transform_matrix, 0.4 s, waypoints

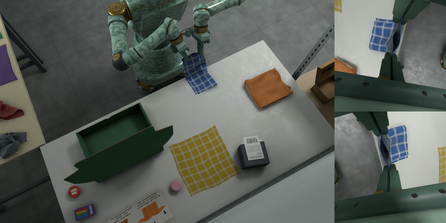R 525 -30 945, 43 21 -88, 90 0 44, 2. L 525 52 945, 41 -20 -89, -91 0 -42, 2. Base. Camera 1223 -428 2210, -35 13 -93, 45 89 -5
right matrix: -0.091 0.898 0.430 0.525 0.978 0.000 0.207 -0.030 0.187 0.439 -0.879 0.945; gripper: 0.002
left matrix: -0.087 -0.907 0.412 0.525 -0.980 0.003 -0.199 0.052 0.179 -0.421 -0.889 0.945; gripper: 0.002
base: 0.000 0.000 0.000

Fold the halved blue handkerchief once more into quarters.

right matrix: -0.090 0.899 0.429 0.517 0.978 -0.001 0.208 -0.029 0.187 0.439 -0.879 0.932; gripper: 0.000
left matrix: -0.087 -0.908 0.411 0.517 -0.980 0.004 -0.199 0.052 0.179 -0.420 -0.890 0.933; gripper: 0.000
